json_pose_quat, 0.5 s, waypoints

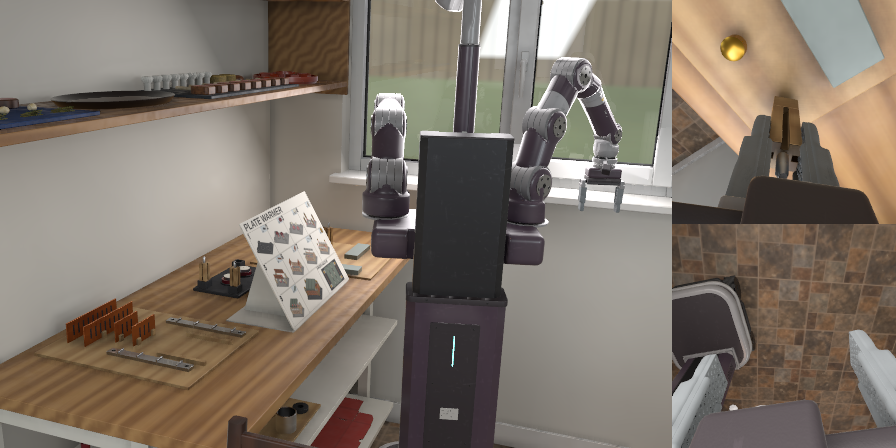R 304 -452 235, 0 0 -100, 0 -100 0, 94. L 480 199 72, 0 0 -100, 86 51 0, 21. Base. Camera -1830 148 717, 96 9 -26, 10 -99 2
{"right": {"position": [0.304, -0.452, 0.235], "rotation": [0.001, -1.000, 0.000, 0.001], "gripper": 0.094}, "left": {"position": [0.480, 0.199, 0.072], "rotation": [0.000, -0.497, -0.868, -0.002], "gripper": 0.021}, "base": [0.000, 0.000, 0.000]}

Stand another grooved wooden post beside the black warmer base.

{"left": {"position": [0.444, 0.262, 0.113], "rotation": [0.003, -0.452, -0.892, -0.001], "gripper": 0.012}}
